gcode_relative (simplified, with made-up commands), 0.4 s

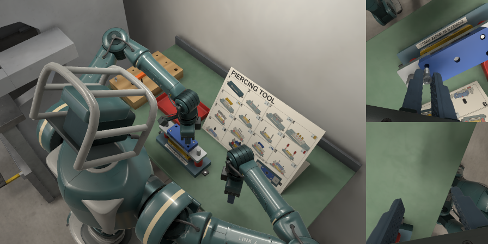R 302 -250 152, 0 0 -100, -92 -40 0, 66. L 350 -10 169, 0 1 -100, 75 66 1, 12. Base. Camera -148 -455 1160, 44 41 -80, 66 -75 -2

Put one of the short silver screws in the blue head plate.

T2 G91 G1 X0.5 Y-0.8 Z-12.2 A-0.4 B-0.3 C0.0 S0.0
